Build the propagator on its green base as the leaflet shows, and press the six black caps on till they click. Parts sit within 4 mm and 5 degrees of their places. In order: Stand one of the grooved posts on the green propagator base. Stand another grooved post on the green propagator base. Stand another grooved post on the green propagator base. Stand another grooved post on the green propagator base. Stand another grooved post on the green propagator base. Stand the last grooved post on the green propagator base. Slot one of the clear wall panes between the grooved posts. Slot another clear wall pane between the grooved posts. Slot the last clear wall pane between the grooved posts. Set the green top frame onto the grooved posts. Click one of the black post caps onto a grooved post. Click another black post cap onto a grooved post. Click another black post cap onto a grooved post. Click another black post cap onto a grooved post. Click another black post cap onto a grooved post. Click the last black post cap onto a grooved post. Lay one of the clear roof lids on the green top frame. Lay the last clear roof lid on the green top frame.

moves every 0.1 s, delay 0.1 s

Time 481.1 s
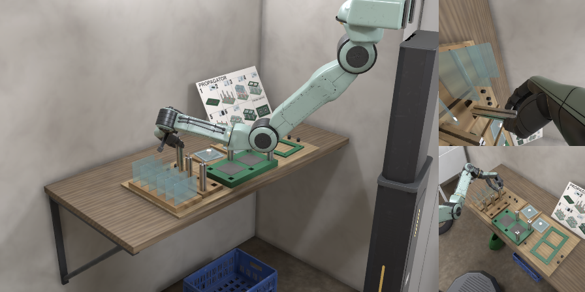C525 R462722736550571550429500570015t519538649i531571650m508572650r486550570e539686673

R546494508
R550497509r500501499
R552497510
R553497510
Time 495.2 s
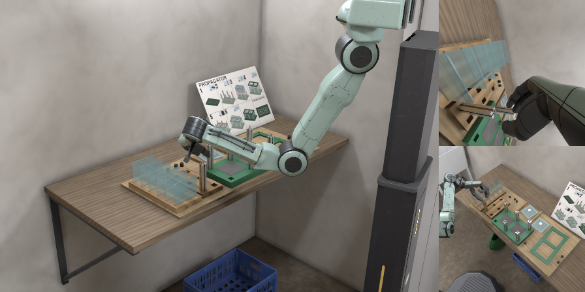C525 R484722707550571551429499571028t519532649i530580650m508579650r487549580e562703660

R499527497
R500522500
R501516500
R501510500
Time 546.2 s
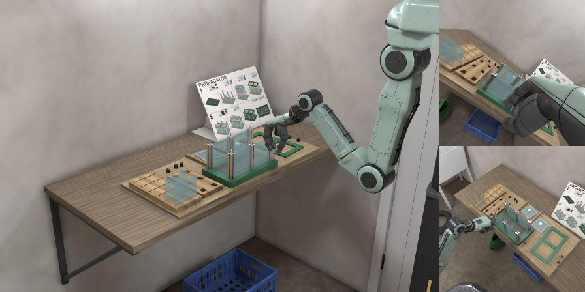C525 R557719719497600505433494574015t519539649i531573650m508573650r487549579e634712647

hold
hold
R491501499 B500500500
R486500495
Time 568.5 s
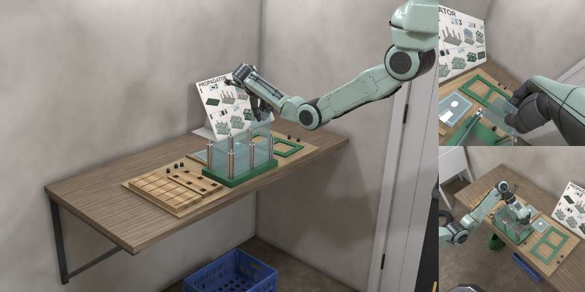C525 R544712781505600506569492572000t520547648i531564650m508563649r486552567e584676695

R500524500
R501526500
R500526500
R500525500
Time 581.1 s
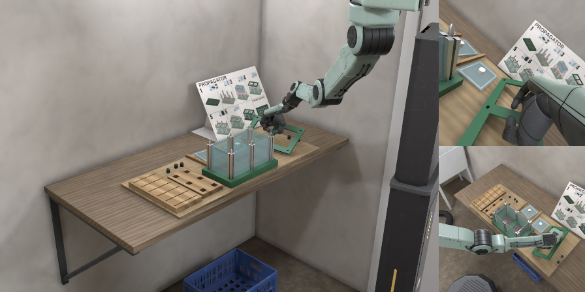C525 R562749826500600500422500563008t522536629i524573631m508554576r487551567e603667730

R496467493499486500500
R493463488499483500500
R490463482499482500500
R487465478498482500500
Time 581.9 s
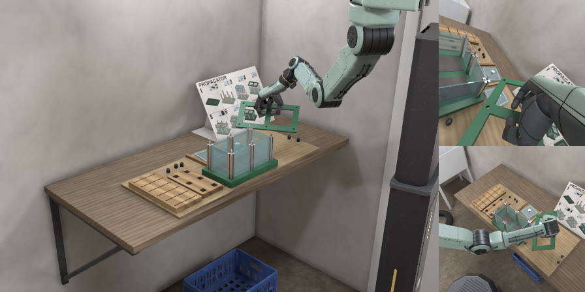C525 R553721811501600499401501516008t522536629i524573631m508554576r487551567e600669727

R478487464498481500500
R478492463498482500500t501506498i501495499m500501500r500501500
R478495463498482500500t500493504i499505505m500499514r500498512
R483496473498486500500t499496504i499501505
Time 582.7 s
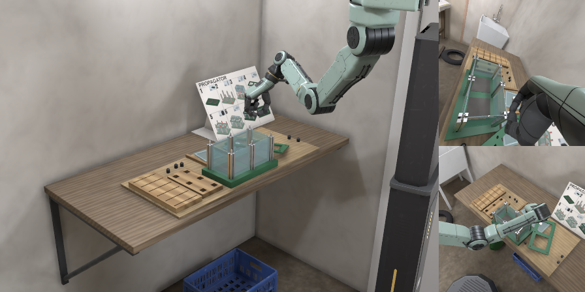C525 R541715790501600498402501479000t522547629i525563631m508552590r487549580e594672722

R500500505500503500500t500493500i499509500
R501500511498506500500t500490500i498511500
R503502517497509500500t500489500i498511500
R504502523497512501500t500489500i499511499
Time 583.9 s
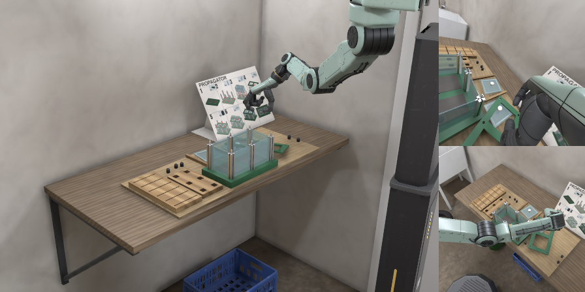C525 R544720814494598483404499527020t522529629i523584630m508552590r487549580e597656738

R500508503500505500500
R500505500500503500500
R500502500
hold
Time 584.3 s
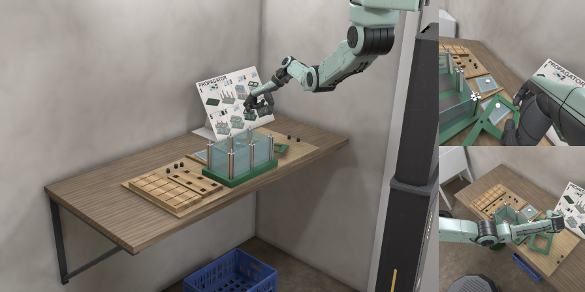C525 R544723815493598482406500533020t522529629i523584630m508552590r487549580e597656737

hold
hold
R500501499
R500506499e500508499
R500513500e500515499
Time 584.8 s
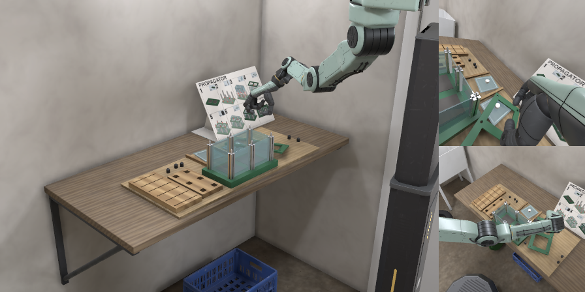C525 R544724815493598482406500533020t522529629i523584630m508552590r487549580e597657737

R500519500e500520500
R500523501e500521500
R500528500e500520501
R500525500e500520500
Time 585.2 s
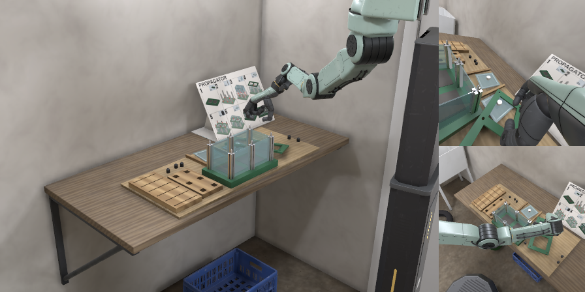C525 R544734815493598482406500533020t522529629i523584630m508552590r487549580e597666737

R499522500e500521500
R500520500e500523499
R500521499e500524499
R500523500e500522499
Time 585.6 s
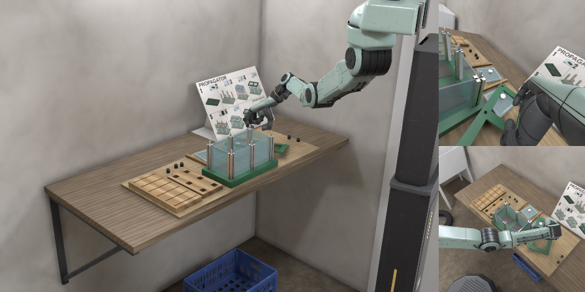C525 R544744815493598482406500533020t522529629i523584630m508552590r487549580e597676737

R500521500e500522500
R500520500e500522499
R500520500e500522499
R500516500e500523498
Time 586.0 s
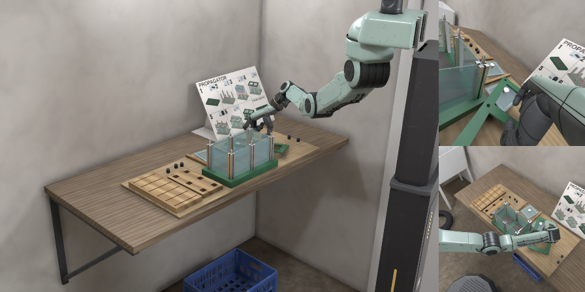C525 R544753815493598482406500533020t522529629i523584630m508552590r487549580e597686737

R500509500e500517498
Re500506499
hold
hold
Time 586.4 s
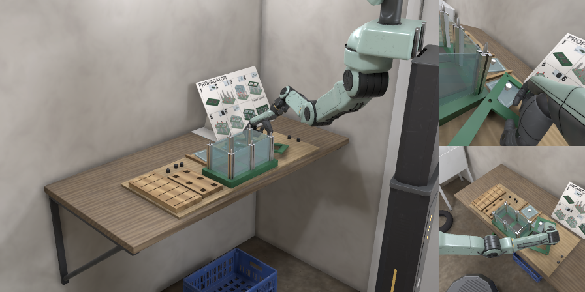C525 R544757816493598482406500533020t522529629i523584630m508552590r487549580e597690737

hold
hold
R499503499501500501500
R499505499
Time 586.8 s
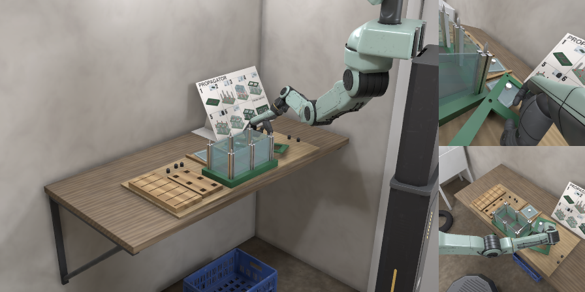C525 R544757815493598483406499533020t522529629i523584630m508552590r487549580e597691737

R500506499
R500505499
R500507499
R500508500t500502500i500499500
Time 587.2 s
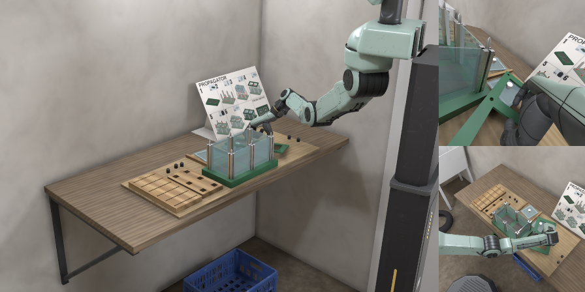C525 R544759815493598483406498533020t522529629i523584630m508552590r487549580e597691737

R500506500501501500500t500505500i500496501
R500504500
R500503499500500500500i500495500
Ri501494500
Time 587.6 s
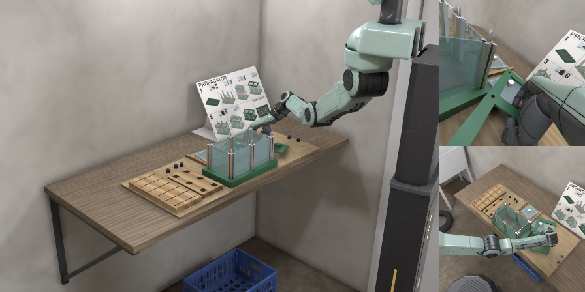C525 R544762815492598484406498534013t522533629i523579631m508552590r487549580e597691737

Rt500501500i501494500
Rt500502500i500495500
R500500500t500503500i500500499
Rt501501499i501497498m500500499r500500499
Rt501506497i502492496m500500496r500500497
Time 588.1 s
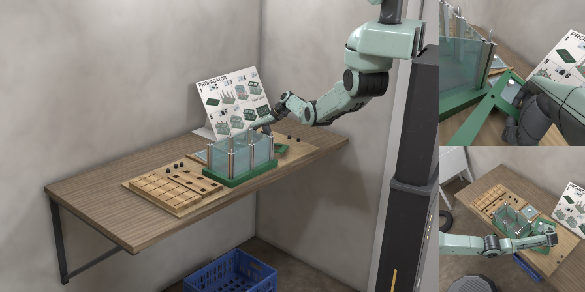C525 R544762815492598484406498534010t522535629i524575631m508552590r487549580e597691737

Rt501511495i502487494r500500496
Rt501512495i502488494m500500496r500500496
Rt501513495i502487494m500500496r500500497
Rm500500496r500500497
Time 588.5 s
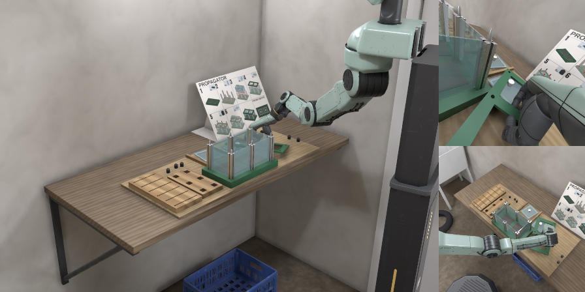C525 R544762815492598484406498534008t522536628i524573630m508553585r487549575e597691737

Rm500500496r500500497
R500499500m500500496r500501497
R500496500m500500496r500501497e500495500
R500490500e500489500
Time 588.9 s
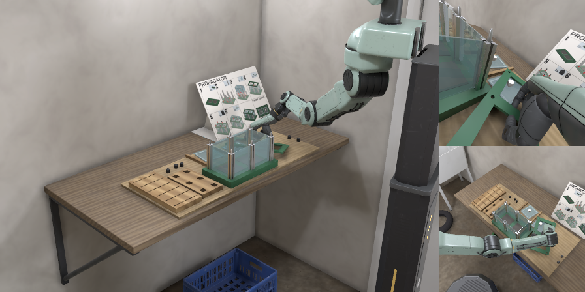C525 R544762815492598484406498534007t522536628i524573630m508553579r487549571e597691737

R500482500m500501497r500501497e500483500
R500476499e500481499
R500472499e500480499
R500474499r500501499e500479499
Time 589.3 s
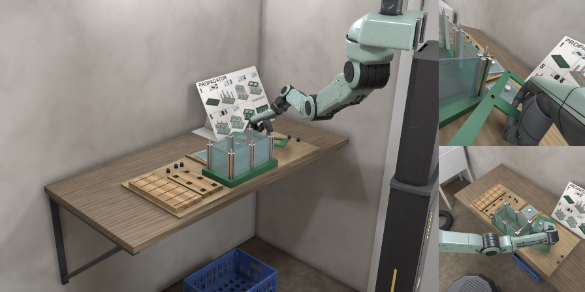C525 R544752815492598484406498534008t522536628i524573630m508554576r487550568e597682736

R500478500e500478500
R500479500e500479501
R500479500e500479501
R500479500e500479500
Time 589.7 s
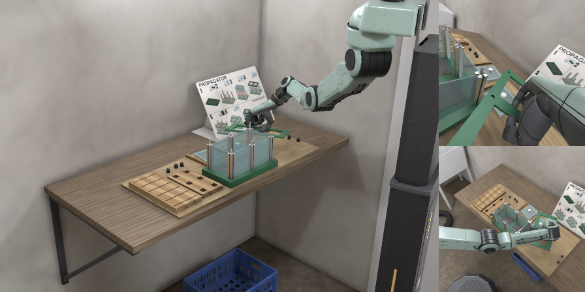C525 R544743815492598484406498534008t522536628i524573630m508554576r487551567e597675736

R500478500e500479500
R500479500e500480500
R500481500e500480500
R500481499e500480500
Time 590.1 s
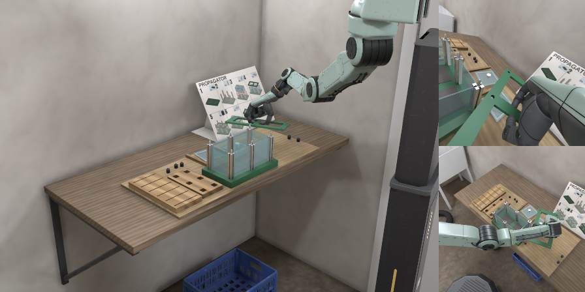C525 R544733815492598484406498534008t522536628i524573630m508554576r487551567e597664736

R500482500e500478501
R500488500e500481502
Re500490501
hold
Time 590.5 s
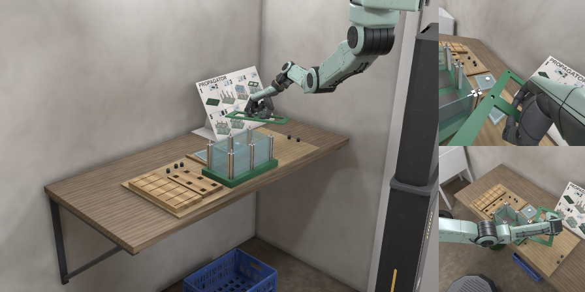C525 R544728815492598484406498534008t522536628i524573630m508554576r487551567e597656737

hold
hold
hold
R500494498500498500500
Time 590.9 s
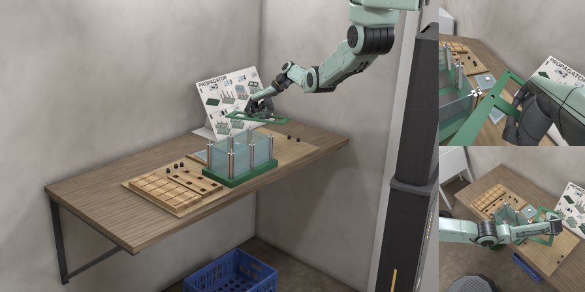C525 R544729815492598484406498534008t522536628i524573630m508554576r487551567e597656737

R499490496501495500500
R496489490501492500500
R493490482501489500500
R489491474502485500500
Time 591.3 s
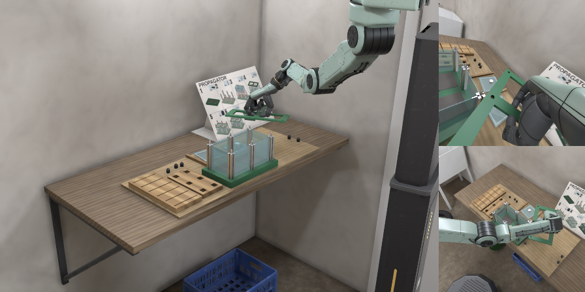C525 R542724811494599485403498522008t522536628i524573630m508554576r487551567e596659735

R487493469502483500500
R487494466501482500500
R486494464501481500500
R486494464501481500500
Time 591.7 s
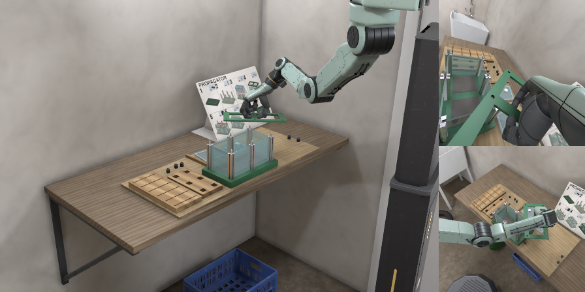C525 R537722797498599487400497495008t522536628i524573630m508554576r487551567e593666728

R486495464501481500500
R486494465501481500500
R486494464501481500500
R486494464501481500500
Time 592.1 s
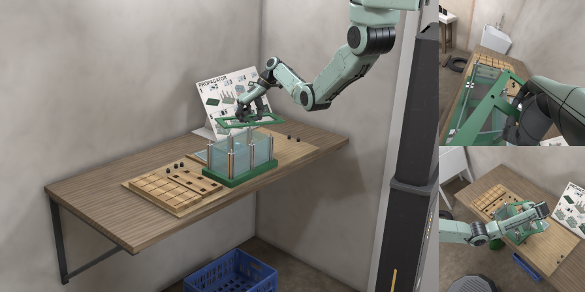C525 R531719781501600491406498467008t522536628i524573630m508554576r487551567e589670722

R486494464501481500500
R486495466501482500500
R487497469501483500500
R490501474501485500500
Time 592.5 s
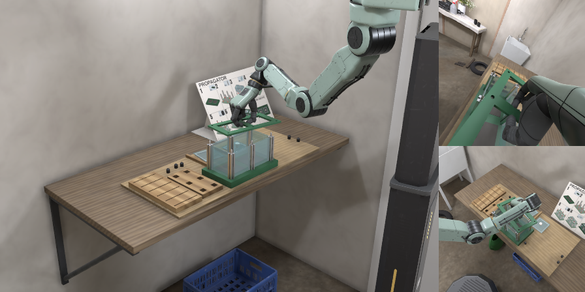C525 R525718766503600495418500442008t522536628i524573630m508554576r487551567e584674716

R492506479501488500500
R495510486500490500500
R497510492500492500500
R499508497500496501500
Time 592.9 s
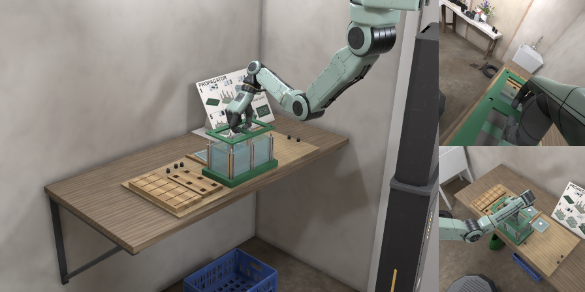C525 R522721760504600497428501430008t522536629i524573630m508554576r487551567e582675713

R500505500500498501500
R500503500
hold
R500500500
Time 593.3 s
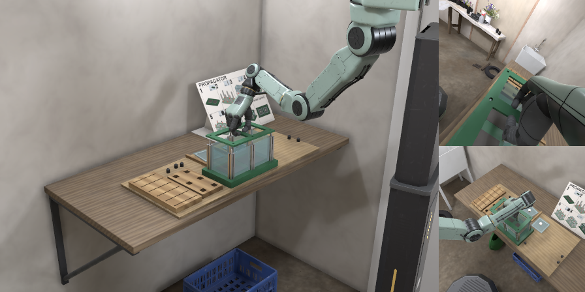C525 R522723760503600497430500429008t522536629i524573630m508554576r487551567e582674713

R500500500
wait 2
R500500500501502498500
R500500500503504497500
R500500499
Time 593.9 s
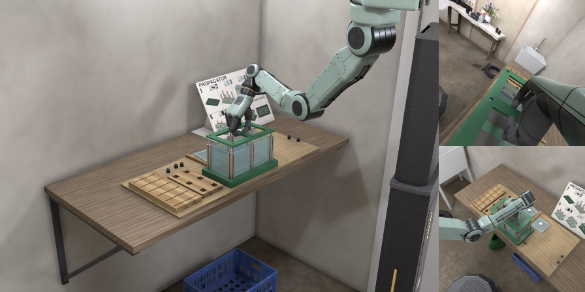C525 R522724760505600498428502430008t522536629i524573630m508554576r487551567e582675712

hold
hold
hold
R500500501500501497500
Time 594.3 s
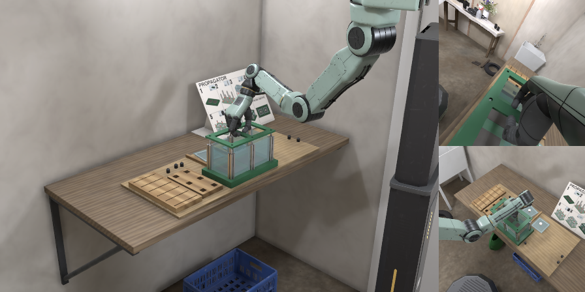C525 R522724760506600499427504431008t522536629i524573630m508554576r487551567e582676712

R500502501501503495500
R500503501
R500504500t502513494i502488495
R501505500
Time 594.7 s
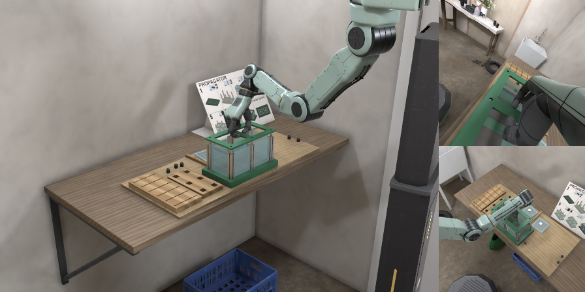C525 R522725760510599500426508433008t522536629i524573630m508554576r487551567e581675712

R501506500
R501505500
R500503500
hold
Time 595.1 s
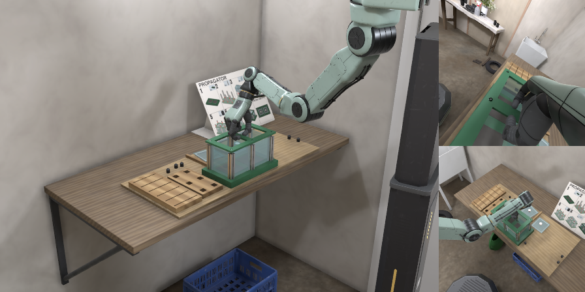C525 R523728760510599500426507433008t522536629i524573631m508554576r487551567e581675712

hold
hold
R500502500
R500504499
R500505499
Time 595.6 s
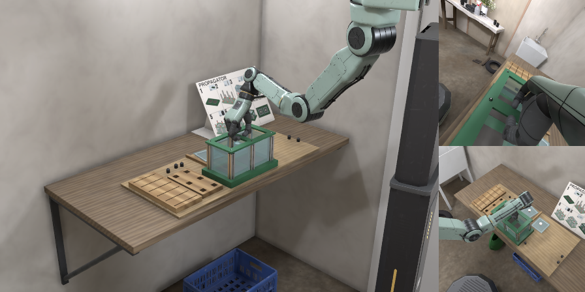C525 R523729760510599500426507433008t522536629i524573631m508554576r487551567e581675712

R500505500t501510496i502491496
R500504500t500503499i500497499
Rt500499500i500500501
Ri500501500
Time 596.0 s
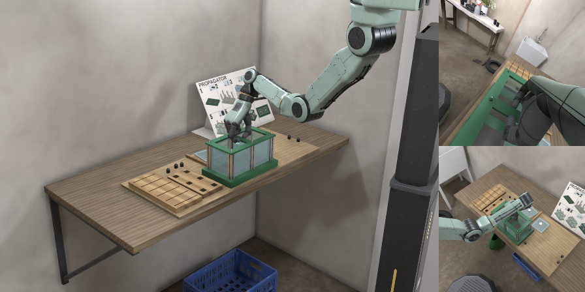C525 R523730760510599500426507433009t522536629i524574631m508554576r487551567e581675712

R500502500500500499500
Rt500499499i500501499
Rt500497500i499503500
Rt500492500i499508500m500499504r500499503
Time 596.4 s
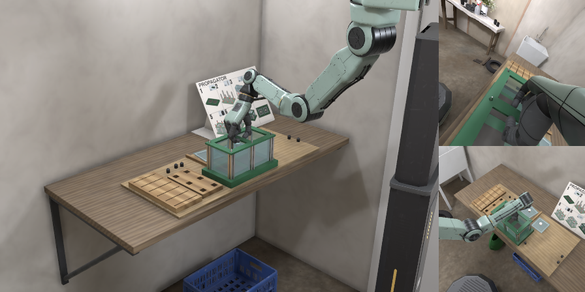C525 R523731760511599500426508433012t522534629i524576631m508554576r487551567e581675712

Rt501490501i499510499m500498508r500497507
Rt500496500i499506500m500498509r500497508
R500499500t500501500m500500508r500499507
R500496500i500499500m500501505r500500505
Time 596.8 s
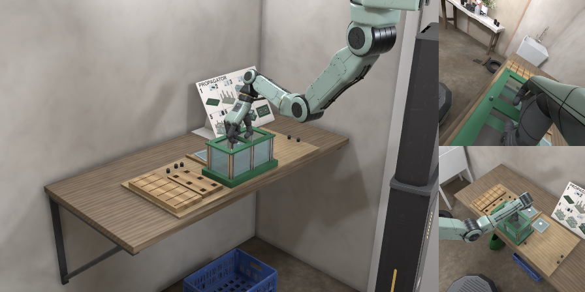C525 R523731760511599500426508433022t522527629i522585631m508551586r487548576e581675712

R500492500t500502500m500501503
R500487500r500500502
R500483500m500500501
R500482500
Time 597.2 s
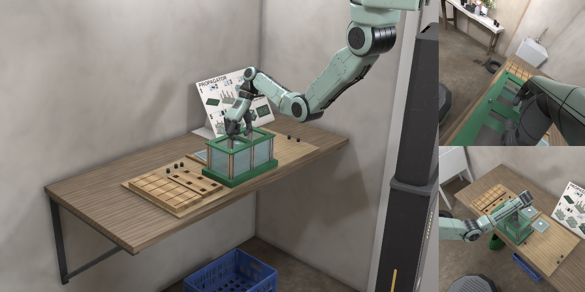C525 R523725760511599500426508433020t522529629i523584630m508552589r487548579e581675712

R500482500
R500485500
R500489500
R500494500
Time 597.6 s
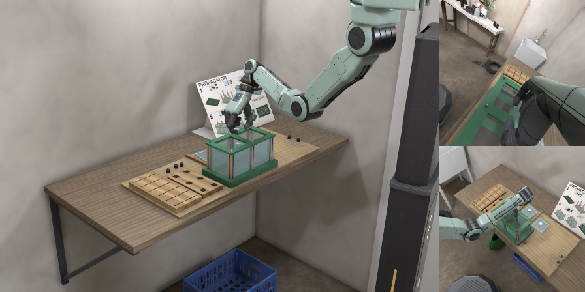C525 R523719760511599500426508433020t522529629i523584630m508552589r487548580e580675713

hold
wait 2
Rt501497504i500505507m500500505
Rt500487515i501517517m499502524
Rt502471519i505531518m498526549
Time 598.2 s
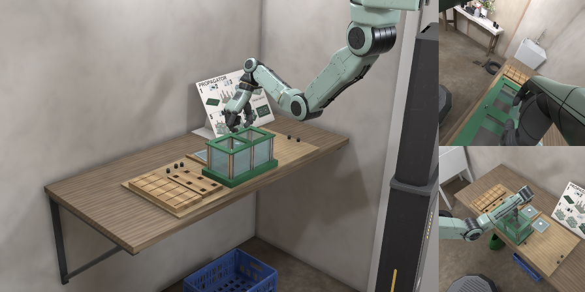C525 R523718760511599500426508433024t523526632i522588636m508552593r487548580e580674713

Rt499468513i505531509m500564551
Rt498474503i506517502m501561531
Rt496487499i504505500m502543508
Ri503503499m501518499
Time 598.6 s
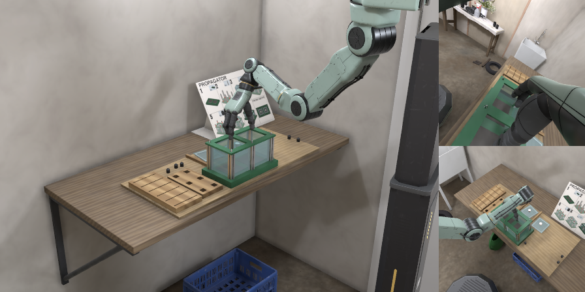C525 R523718760511599500426508433109t521490648i529623650m507614651r487548580e580674713

Rm501508499
Rt500503501i501500500m500498500
R499496500500502500500t500506501i500497499m500493500
R496493500500505501500t500509501i500494499m500490500
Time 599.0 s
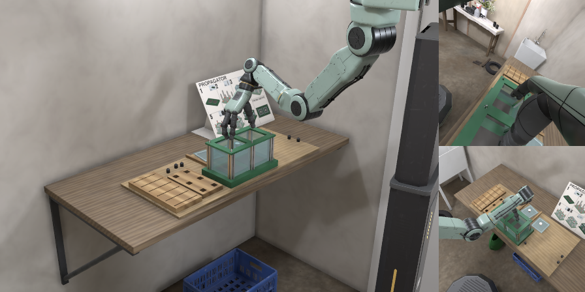C525 R523718760511599500426508434113t520489648i531620651m508623650r487548580e580674713

R489493499500507501500t500510500i500492499m500490500
R482495498501510500500t500510500i500492500m500489500
R476499498501512501500t500510500i500491500m500489500
R472502497501514501500t500510500i500490500m500489500
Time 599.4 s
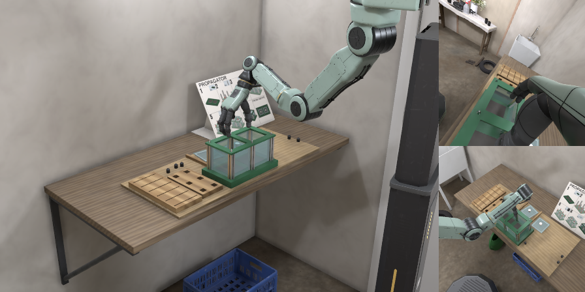C525 R517716760510599499418508444087t520503649i530610650m508609650r487548580e579675711

R471503497501515501500t500511500i500489500m500490500
R470504497501515501500t500510500i500489500m500490500
R471504498501514502500t500509500i500489500m500490500
R471504498502514502500t500509500i500490500m500489500
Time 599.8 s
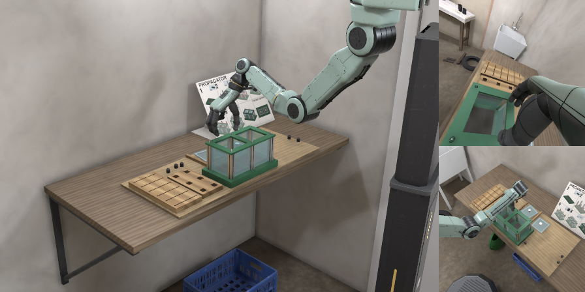C525 R504717758509600497407508464060t520516649i530595650m508595650r487548580e575675708

R471504497502515501500t500509500i500490500m500489500
R470504496501515501500t500509500i500490500m500489500
R470504497501515502500t500510500i500495500m500495500
R471504497502515502500t500510500i500494500m500495500
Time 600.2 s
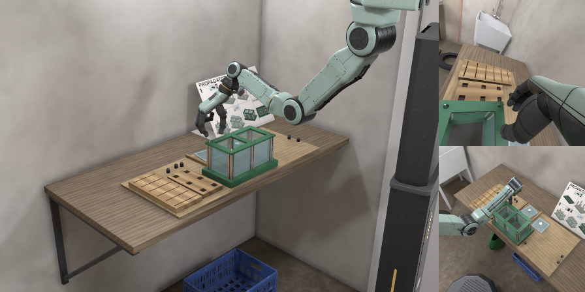C525 R491719757508600497401507486036t520527649i530582650m508581650r487548580e571675705

R470504497502515502500t500504500
R470504497502514502500i500499500m500499500
R470504497502514502500t500506498i500497499m500497499r500500499
R470504497502515501500t500502500i500499500m500499500r500500501
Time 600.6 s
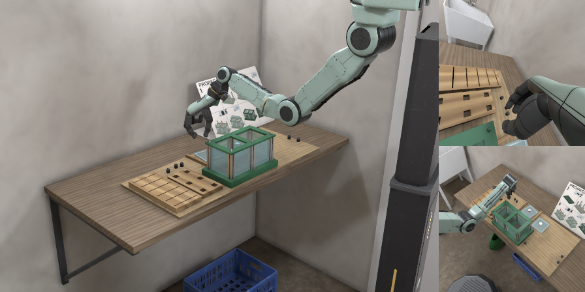C525 R477721756505600497400505508026t520533649i530579650m508578650r487548580e566674701

R471504497501515501500t500503500i500498500m500499500r500500499
R471504497502515502500t500506499i500497499m500497499r500500497
R471504497502514502500t500499500i501500500m500501500r500500501
R470505497502514501500i500501500r500500502
